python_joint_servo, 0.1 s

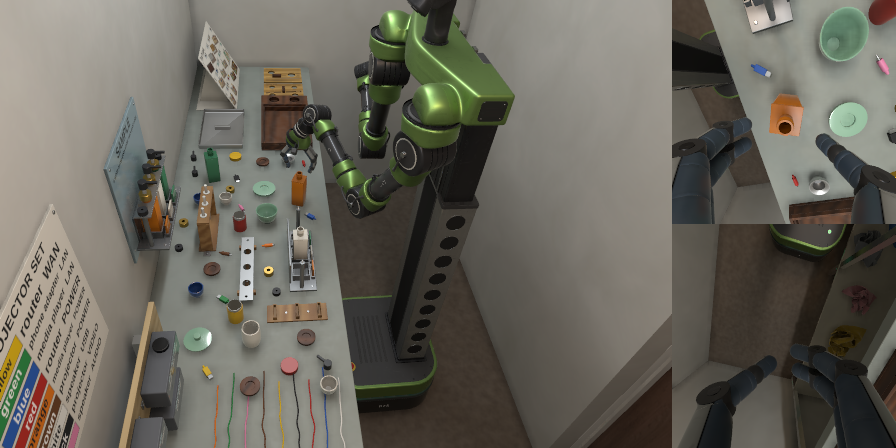R joints 92 9 112 -37 -100 -126, -1 -656 147, 0 0 -100, 94 34 0, 15, tips 0 -16 146, 12 15 147, -12 15 147. L joints -65 25 93 -25 -91 -142, 353 -267 179, -5 2 -100, 94 -34 -5, 69, tips 0 44 145, 12 -43 146, -12 -42 146. Torso joints 705. Base. Camera 465 1187 1288, -13 -71 -69, -99 12 7
right.servo_j([1.611, 0.151, 1.948, -0.644, -1.746, -2.192])
right.gripper.move(0.015)
right.move_thumb(0.000, -0.016, 0.146)
right.move_index(0.012, 0.015, 0.147)
right.move_middle(-0.012, 0.015, 0.147)
left.servo_j([-1.135, 0.444, 1.629, -0.439, -1.581, -2.476])
left.gripper.move(0.069)
left.move_thumb(0.000, 0.044, 0.145)
left.move_index(0.012, -0.043, 0.146)
left.move_middle(-0.012, -0.042, 0.146)
torso.move(0.705)
base.move(0.000, 0.000, 0.000)

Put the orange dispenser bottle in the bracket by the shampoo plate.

right.servo_j([1.611, 0.152, 1.947, -0.644, -1.745, -2.192])
right.move_thumb(0.000, -0.017, 0.146)
right.move_index(0.012, 0.015, 0.146)
right.move_middle(-0.012, 0.016, 0.146)
left.servo_j([-1.133, 0.431, 1.611, -0.438, -1.549, -2.464])
left.move_middle(-0.012, -0.043, 0.146)
